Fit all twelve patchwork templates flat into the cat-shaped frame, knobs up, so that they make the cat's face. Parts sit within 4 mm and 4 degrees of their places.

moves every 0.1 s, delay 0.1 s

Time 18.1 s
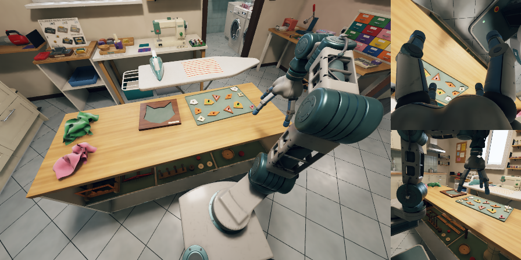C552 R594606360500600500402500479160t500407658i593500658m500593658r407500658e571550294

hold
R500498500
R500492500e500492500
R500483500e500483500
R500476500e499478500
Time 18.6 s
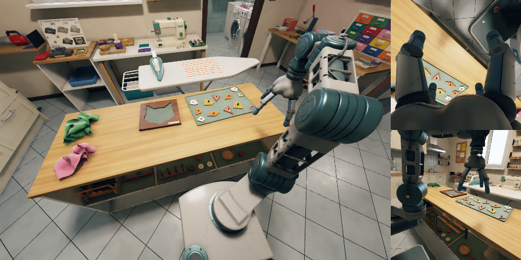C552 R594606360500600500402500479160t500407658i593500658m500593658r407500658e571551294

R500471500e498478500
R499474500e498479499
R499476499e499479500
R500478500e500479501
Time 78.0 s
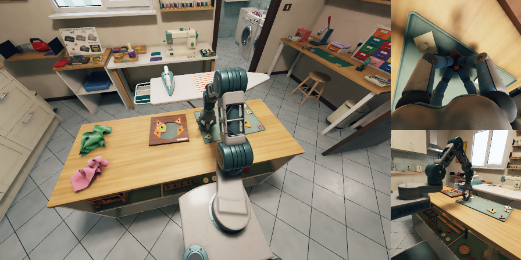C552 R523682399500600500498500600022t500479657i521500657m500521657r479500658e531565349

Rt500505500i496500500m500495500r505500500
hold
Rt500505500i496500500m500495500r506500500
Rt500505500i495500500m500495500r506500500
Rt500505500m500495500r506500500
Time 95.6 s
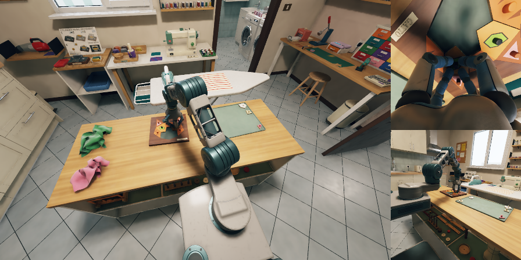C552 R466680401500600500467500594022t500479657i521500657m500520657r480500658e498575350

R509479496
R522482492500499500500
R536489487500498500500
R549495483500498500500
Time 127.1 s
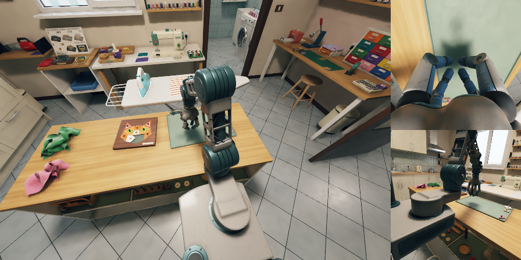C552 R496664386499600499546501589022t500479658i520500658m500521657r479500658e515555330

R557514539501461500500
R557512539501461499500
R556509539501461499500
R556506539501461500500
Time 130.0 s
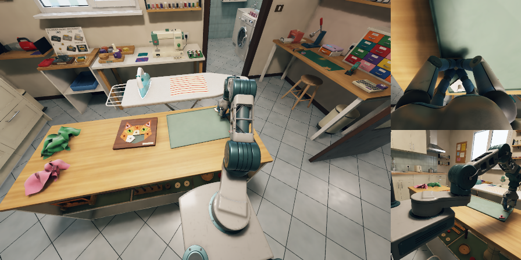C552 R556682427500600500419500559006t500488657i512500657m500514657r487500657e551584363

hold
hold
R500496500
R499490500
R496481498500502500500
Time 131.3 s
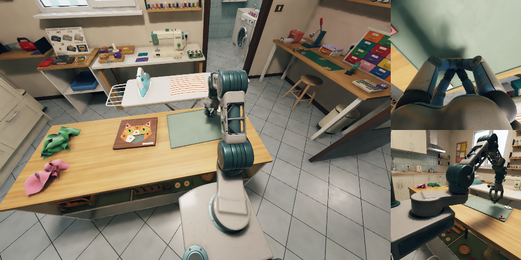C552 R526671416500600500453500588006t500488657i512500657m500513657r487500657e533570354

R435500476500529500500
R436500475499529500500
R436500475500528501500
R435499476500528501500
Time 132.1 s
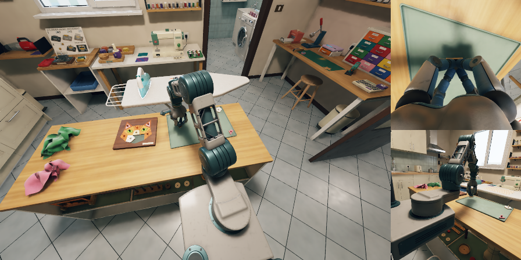C552 R471671396501600500534499594006t500488657i512500657m500513657r487500657e500566343

R436500475500528501500
R436500476500529501500
R435500476500529500500
R436500475500528500500
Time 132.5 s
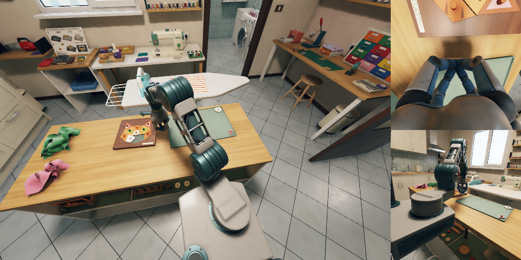C552 R444671386500600500569500572006t500488657i512500657m500513657r487500657e483569337

R436500475500528500500
R437500477501528501500
R440502478501526501500
R452505482500521501500
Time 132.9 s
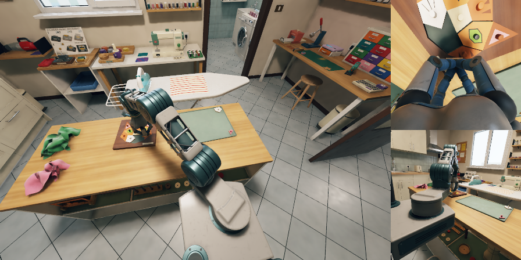C552 R417671375501600500592499538006t500488657i512500657m500513657r487500657e466578331

R466508487500516501500
R482510494501509501500
R493511498
R499508499500500500500
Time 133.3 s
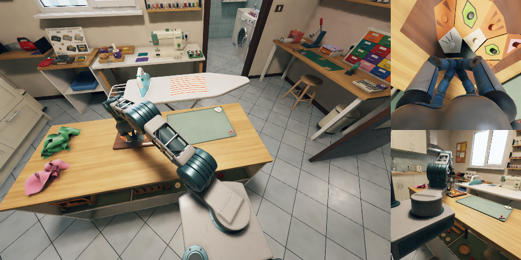C552 R402674370501600500599499515006t500488657i512500657m500513657r487500657e456587328

R501505500t500509496m500485491
R500502500
hold
hold
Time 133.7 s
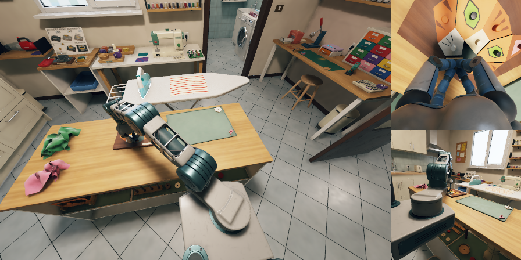C552 R401677369501600500599499515006t500488657i512500657m500513657r487500657e455588328

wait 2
R500500501
R500501501500499500500
R500502501
R500504501500499500500
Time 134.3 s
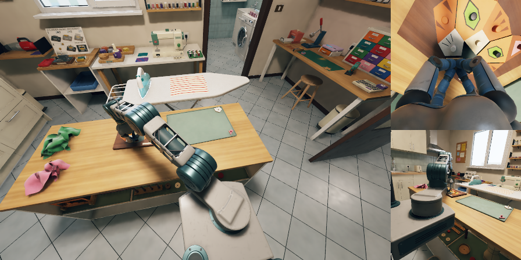C552 R401677370501600500599499515006t500488657i512500657m500513657r487500657e455588328

R500505500
R500505500
R499504499
R498503498
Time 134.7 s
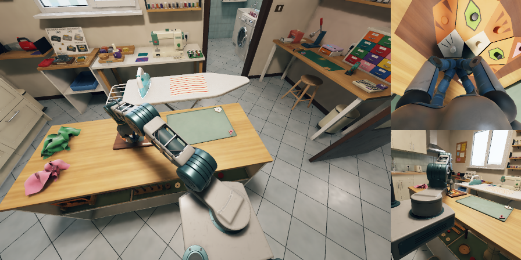C552 R401679370501600500599499517006t500488657i512500657m500513657r487500657e455589329

R497503497
hold
R499501499
hold
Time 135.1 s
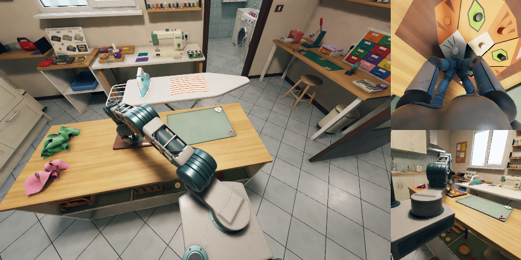C552 R400680369501600500599499517006t500488657i512500657m500513657r487500657e454590328

hold
Rt500508496i487500493m500486493r514500493
Rt500504498i494500497m500494497r506500497
Rt500499500i501500500m500501500r499500500
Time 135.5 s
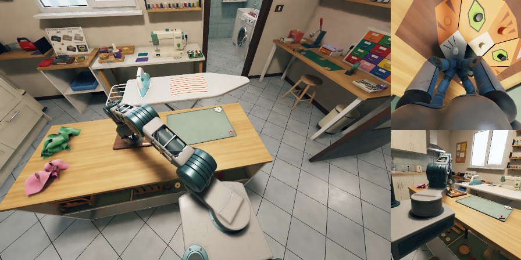C552 R400680369501600500599499516006t500488657i512500657m500514657r487500657e454590328

Rt500497500i503500500m500503500r497500500
Rt500495500i504500500m500504500r496500500
Rt500492500i507500500m500507500r493500500
Rt500494500m500505500r495500500
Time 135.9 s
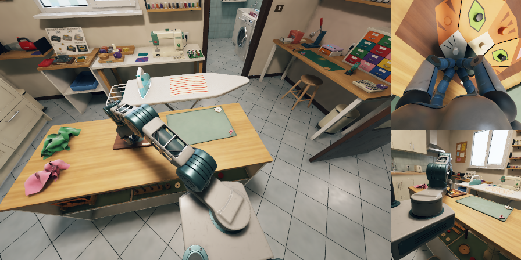C552 R400680369501600500599499517014t500484657i515500657m500517657r483500657e454590328

Ri504500500m500502500r497500500
hold
R501497500
R501493500
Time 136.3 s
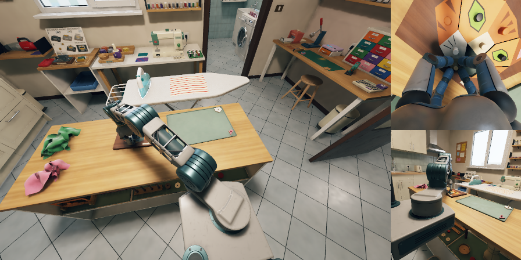C552 R400680369501600500599499517022t500479657i520500658m500521657r479500657e454590328

R504486500500499500500
R508479501500498500500
R521480503500494500500
R537487505500489500500
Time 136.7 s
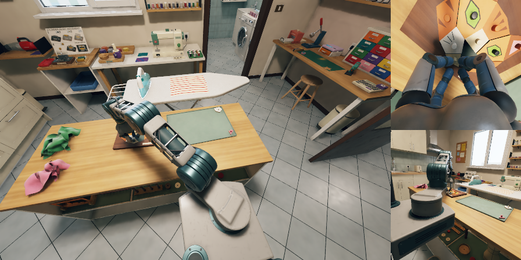C552 R402674369500600500598500519022t500479657i520500657m500520657r479500657e456586328

R552494507500484500500e536467507
R561498508499481500500
R566499509499480499500
R566499508499480499500
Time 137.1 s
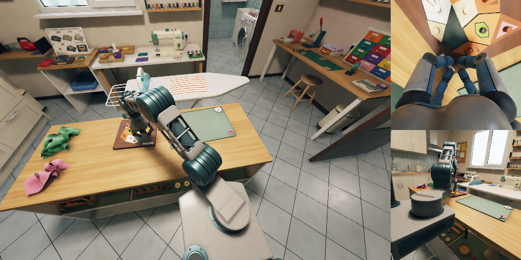C552 R425671372500600500591500542022t500479657i520500657m500520657r479500657e470573330

R566500508500480499500
R567500509500480500500
R567500508499480499500
R566500508499480499500
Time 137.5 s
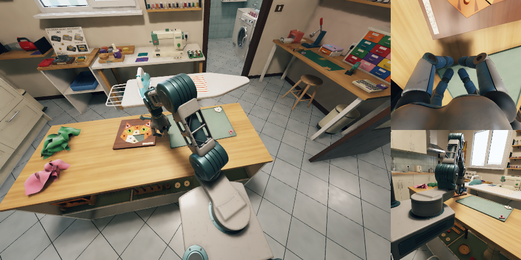C552 R453671375500600501575500567022t500479657i520500657m500520657r479500657e488563331

R566500509499480499500
R566500509499480499500
R566500509500480499500
R566500508500480500500
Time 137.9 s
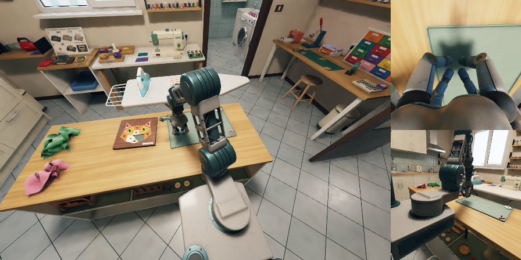C552 R481671379500600500552500586022t500479657i520500657m500520657r479500657e505558332

R566499508500480500500
R566499509499480499500
R565500509499480499500
R566501508500480499500
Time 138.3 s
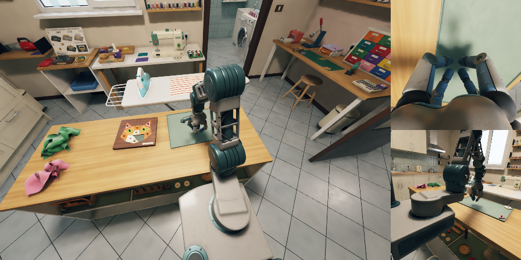C552 R509671383500600500525500597022t500479657i520500657m500520657r479500657e522556333

R566500508500480500500
R566499509500480500500
R566500509500480500500
R566501509500480499500
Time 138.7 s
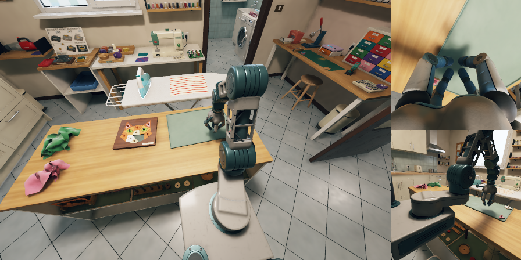C552 R537671386500600500495500600022t500479657i520500657m500520657r479500657e538556334

R561503508500481499500
R554507507500483499500
R539513505500488500500
R523518503500493500500
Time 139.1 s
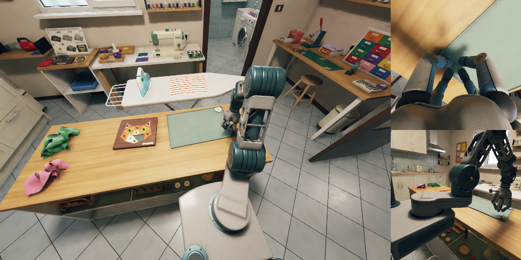C552 R561673389500600500470500595022t500479657i520500657m500520657r479500657e553558336

R510518501
R503516500
R501511500
R500506500
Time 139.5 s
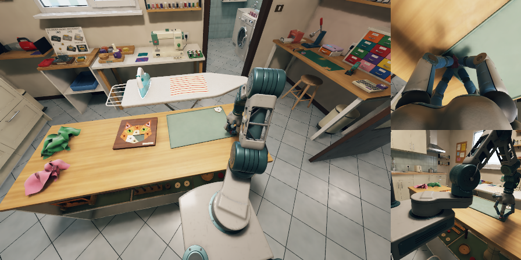C552 R565680389500600500466500594022t500479657i520500657m500520657r479500657e557562341

R499503500
hold
R500500500500499500500
hold
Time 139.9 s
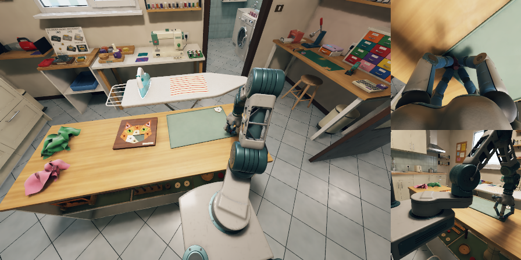C552 R565682389500600500466500594022t500479657i520500657m500520657r479500657e557563342

hold
Rt500505500i495500500m500496500r505500500
hold
Rt500505500i495500500m500495500r505500500
Rt500505500i495500500m500495500r505500500
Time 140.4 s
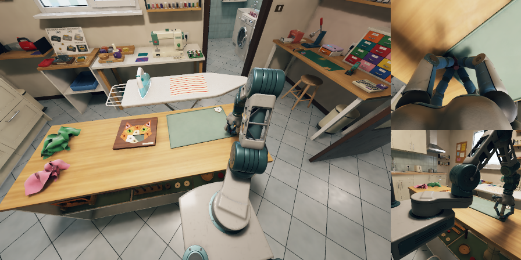C552 R565682389500600500465500594016t500483658i517500658m500518657r482500658e558563342

Rt500505500i495500500m500495500r505500500
Rt500505500i495500500m500495500r505500500
Rt500502498i496500498m500497498r504500498
Rt500506496i491500494m500491494r509500494
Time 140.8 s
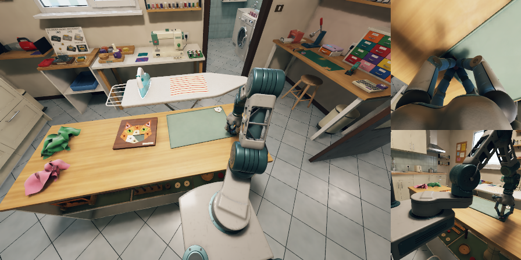C552 R565682389500600500465500594009t500487658i514500658m500514658r486500658e558562342

Rt500509494i485500491m500485491r515500491
Ri485500491r515500491
Rt500509495r514500492
hold
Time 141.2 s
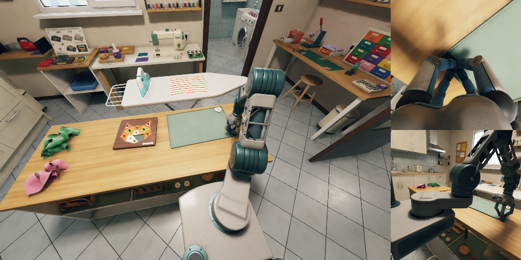C552 R565682389500600500465500594007t500487657i513500657m500513657r487500657e558563342

hold
R500496500
R499490500
R495481499500499500500
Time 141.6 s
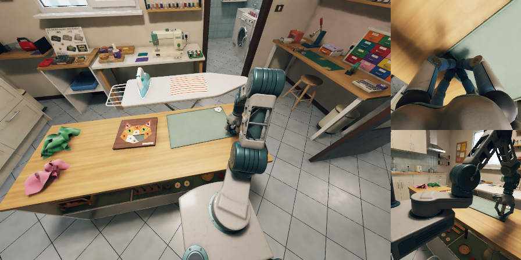C552 R565681389500600500465500594007t500488657i513500657m500513657r487500657e557562342

R488475499500496500500
R472478498500489500500
R456486497500482500500
R442494496500477500500
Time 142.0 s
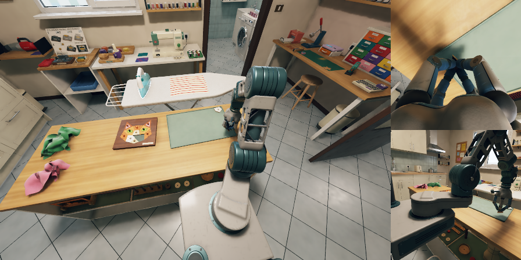C552 R557672389500600500455500589007t500488657i513500657m500513657r487500657e553558336

R434499496500475500500
R431500496499473500500
R430500495499473500500
R431500495500473500500
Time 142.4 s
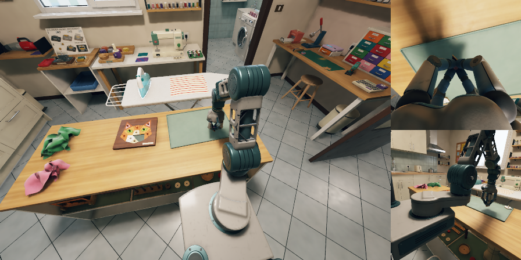C552 R533671387500600500429500570007t500488657i513500657m500513657r487500657e541557335

R431500495500473500500
R431500496500472500500
R430500496500472501500
R431500495500473501500
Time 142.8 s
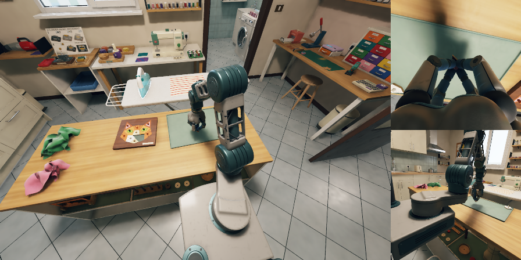C552 R500671385501600500405501532007t500488657i513500657m500513657r487500657e525558336

R431500495500473500500
R431500495500473500500
R430500495500473501500
R431500495500473501500
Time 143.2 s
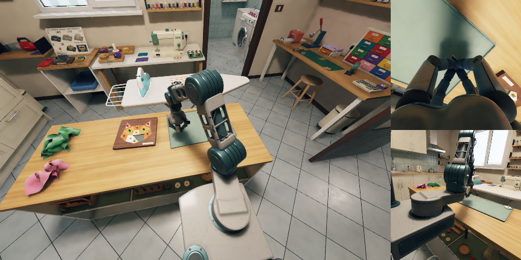C552 R471671383501600499400501492007t500488657i513500657m500513657r487500657e509562338

R431500495501473500500
R431500495501473500500
R431500496500473501500
R431500496500473501500
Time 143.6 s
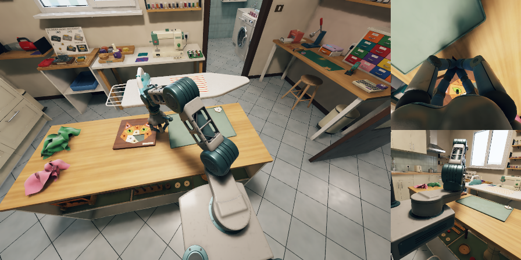C552 R442671381501600500411501454007t500488657i513500657m500513657r487500657e490570339

R431501496501473501500
R432501495501474501500
R437501496501476501500
R450504497500480501500
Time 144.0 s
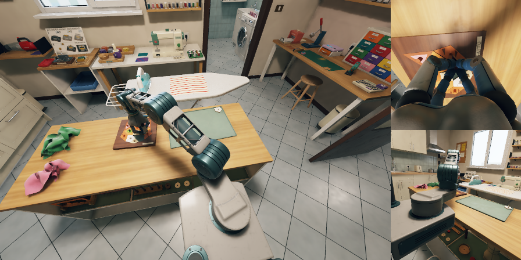C552 R413671380501600499436500423007t500488657i513500657m500513657r487500657e470584338

R465508498501486501500
R482511500501493501500
R493511501
R499508502
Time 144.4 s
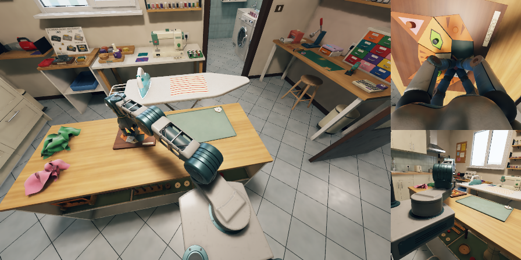C552 R400675379501600500451500413006t500488657i513500657m500513657r487500657e458600336

R500504501
R500502500
hold
hold
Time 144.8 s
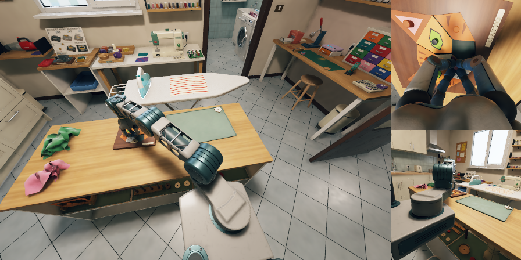C552 R400677379500600500450500413006t500488657i513500657m500513657r487500657e457601337

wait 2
R500500501500501500500
R501501501500504500500
R501503500500504500500t500508496i486501492m500485492r514501492
R501504500
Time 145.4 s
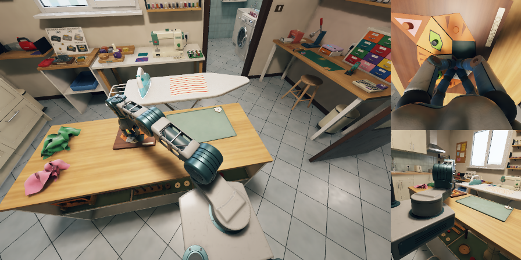C552 R400677379500600500447500415006t500488657i513500657m500513657r487500657e457601337

R500505500
R500505500
R499504500
R497503501
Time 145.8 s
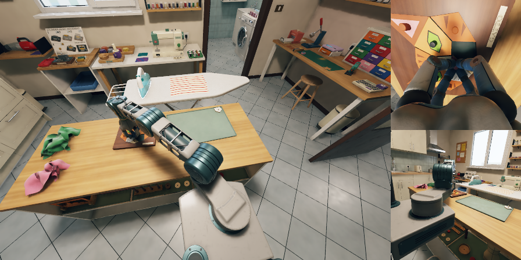C552 R400679379500600500447500415006t500487657i513500657m500513657r487500657e457602337

R496502501
R497502500
R499501500
hold
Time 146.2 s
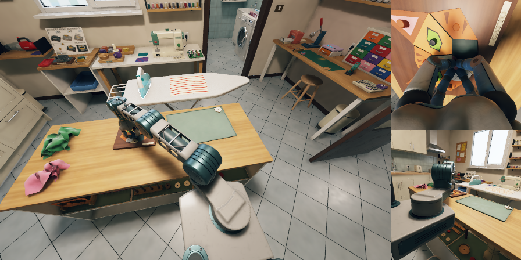C552 R399680379500600500447500415006t500487657i513500657m500513657r487500657e456605337

hold
Rt500506497i488501493m500487493r512501493
Rt500503499i495500498m500495498r505500498
Rt500499500i501500500m500501500r499500500
Rt500497500i503500500m500503500r497500500
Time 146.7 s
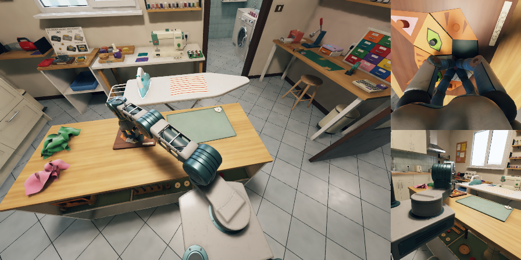C552 R399680379500600500447500415007t500487657i513500657m500513657r487500657e456605336

Rt500496500i504500500m500504500r496500500
hold
Rt500498500i503500500
Rt500498500
Rm500501500r499500500
R500497500i501500500r499500500
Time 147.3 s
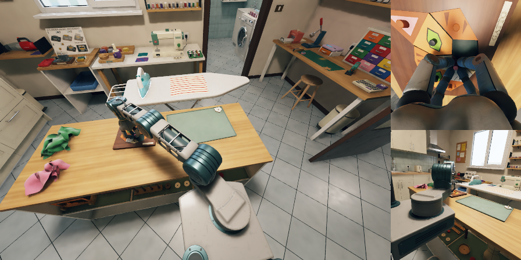C552 R399680379500600500447500415016t500482657i518500657m500518657r482500657e456605336

R501493501m500501500
R503485502500502500500
R508478503500504500500t500498500i502500500m500502500r498500500
R520480508500508500500
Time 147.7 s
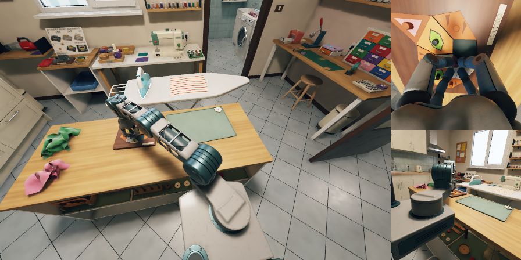C552 R400676380500600500445500416018t500481657i519500657m500519657r481500657e457603337

R534487515500513500500
R547494522500519500500
R555497525500522500500e540472516
R560499527500524500500
